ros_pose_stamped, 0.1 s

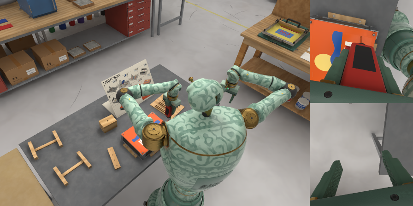R 320 -312 310, -1 1 -100, 72 69 0, 66. L 363 36 234, 0 0 -100, -89 -46 0, 42. Base. Camera -502 430 1305, 65 -22 -73, -26 -96 5
right_pose: {position: {x: 0.3201, y: -0.3123, z: 0.3099}, orientation: {x: -0.392, y: -0.920, z: -0.001, w: 0.005}}
right_gripper: {position: 0.0664}
left_pose: {position: {x: 0.3629, y: 0.0361, z: 0.2339}, orientation: {x: -0.855, y: 0.518, z: 0.002, w: 0.001}}
left_gripper: {position: 0.0419}
base: {forward: 0.0000, left: 0.0000, turn_left: 0.000}

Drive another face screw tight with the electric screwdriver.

right_pose: {position: {x: 0.3202, y: -0.3121, z: 0.3101}, orientation: {x: -0.392, y: -0.920, z: -0.002, w: 0.005}}
left_pose: {position: {x: 0.3308, y: 0.0192, z: 0.2344}, orientation: {x: -0.855, y: 0.518, z: 0.003, w: 0.001}}
left_gripper: {position: 0.0319}
base: {forward: 0.0000, left: 0.0002, turn_left: 0.000}
